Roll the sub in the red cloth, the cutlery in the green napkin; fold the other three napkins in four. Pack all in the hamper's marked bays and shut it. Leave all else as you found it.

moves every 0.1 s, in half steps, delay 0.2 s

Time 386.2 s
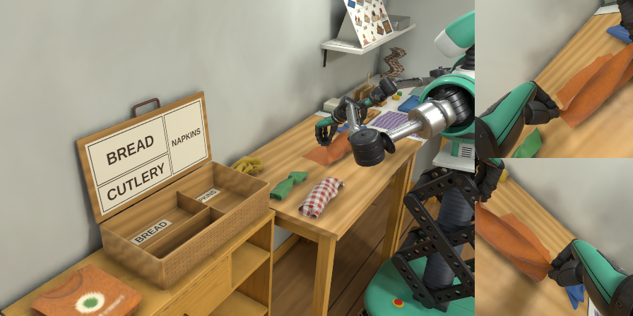C528 R625704711500600500415500553000t512540624i517551626m505546623r487547622l472549609e721658739 L584702669500600499562500421000t513457625i517447626m503453626r487453621l473451609e595656564

R480522522500506502500 L470524526500506500500
R478524522500506500500 L470526526500506502500
R478526522502506500500 L472526526502506502500
R477526520502506500500 L474526524502506500500
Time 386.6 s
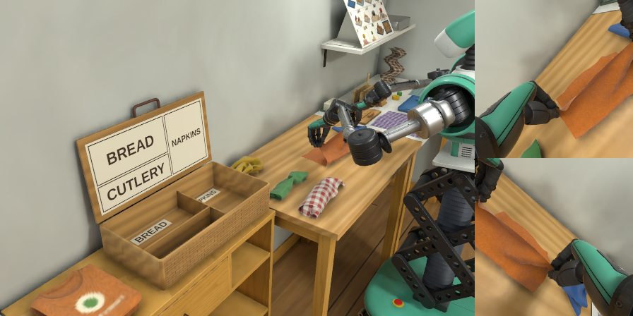C528 R621708716500600500417500556000t512540624i517551626m505546623r487547622l472549609e719660738 L577707675500600500558500419000t513457625i517447626m503453626r487453621l473451609e595658569

R481524517500506500500 L476526522500506500500
R483524515500506502500 L477526520
R487522515500504502500e492502497 L481524519500504502500
R489522511 L483522515
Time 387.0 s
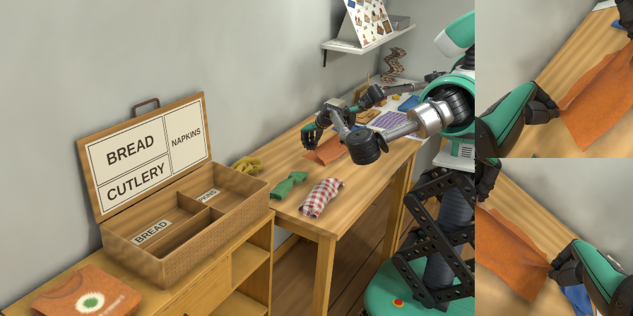C528 R617714720500600500420500560000t512540624i517551626m505546623r487547622l472549609e716662736 L572713680500600500555500416000t513457625i517447626m503453626r487453621l473451609e595661574

R491520511 L485520513502500500500
R492522507 L487520511
R492520507 L489520511
R494518504 L491518509
